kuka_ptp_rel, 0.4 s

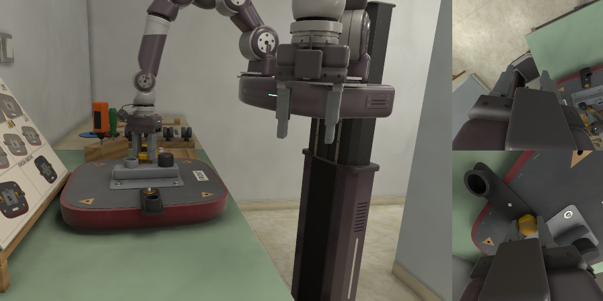R joints 3 39 39 88 0 14 129, 423 -208 894, 0 0 -100, -74 67 0, 38. L joints 42 15 16 119 0 29 3, 298 404 1073, 0 1 -100, 70 -71 0, 58. Torso joints 822. Base. Camera 606 806 1156, -40 -89 -23, -92 40 4

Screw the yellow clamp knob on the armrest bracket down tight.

R: PTP_REL {A1 0.00, A2 0.02, A3 -0.01, A4 0.02, A5 -0.08, A6 -0.05, A7 19.88}
R: GRIP(32.4)
